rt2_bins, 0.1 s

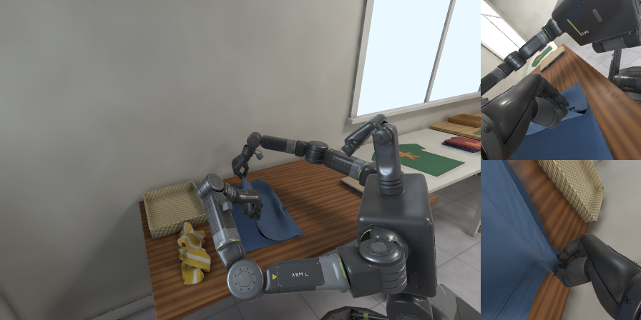R 751 -239 72, 6 -31 -95, 65 73 -20, 0, tips 19 38 122, 22 53 126, 3 45 125, -12 47 121, -28 49 109. L 482 109 137, -18 -23 -96, 60 75 -29, 0, tips 13 -36 123, 22 -48 125, 3 -48 126, -13 -47 121, -27 -49 110. Base. Camera 137 755 701, 48 -77 -41, -86 -51 -5

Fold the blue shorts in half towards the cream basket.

0 129 129 125 125 130 128 255 128 128 128 128 128 128 128 128 128 128 128 128 128 128 128 131 132 119 125 130 128 255 128 128 128 128 128 128 128 128 128 128 128 128 128 128 128 128 128 128
